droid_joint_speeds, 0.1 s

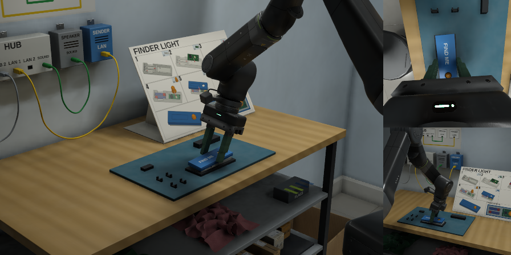R joints -16 52 75 25 50 -108, 605 165 41, 0 33 -94, 95 29 10, 44. Torso joints 452. Camera -533 878 602, 82 -47 -34, -50 -87 0

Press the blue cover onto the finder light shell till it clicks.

[0.07, 0.20, -0.35, 0.02, 0.58, 0.12, 0.69, 0.000]
